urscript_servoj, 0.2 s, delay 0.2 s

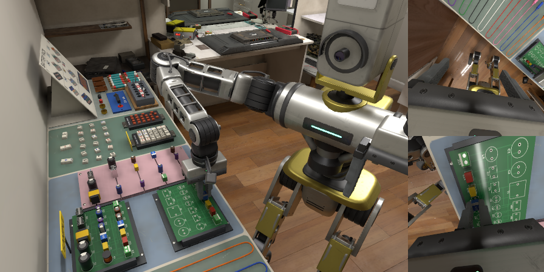R joints 114 63 -118 137 -87 78 5, 304 -221 39, 0 0 -100, 91 -42 0, 14. L joints 155 36 -121 95 139 -99 49, 361 180 327, 0 0 -100, 0 -100 0, 110. Torso joints 329. Base. Camera 742 162 639, -62 -54 -57, -66 75 0
servoj([1.9925, 1.1063, -2.0512, 2.3835, -1.5150, 1.3664, 0.0904]) # right
rq_move(223) # right
servoj([2.6984, 0.6333, -2.1128, 1.6668, 2.4338, -1.7358, 0.8566]) # left
rq_move(0) # left
set_torso([0.329])
set_base([0.000, 0.000, 0.0000])

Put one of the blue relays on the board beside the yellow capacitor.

servoj([1.9655, 1.1013, -2.0644, 2.3821, -1.5497, 1.3466, 0.0983]) # right
rq_move(255) # right
